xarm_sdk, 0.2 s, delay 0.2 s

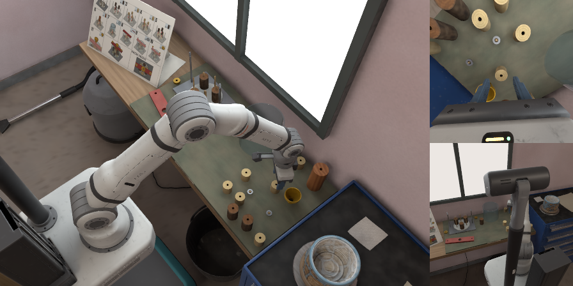R 587 -222 95, 0 1 -100, 58 82 1, 51. Base. Camera 8 -555 1285, 36 41 -84, 75 -66 0
arm.set_servo_cartesian([587.5, -222.1, 95.2, 179.7, -0.2, 144.6])
arm.set_gripper_position(398)
base.move(0.0, 0.0, 0.0)

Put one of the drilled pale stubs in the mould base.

arm.set_servo_cartesian([587.1, -222.6, 87.4, 179.8, -0.2, 144.6])
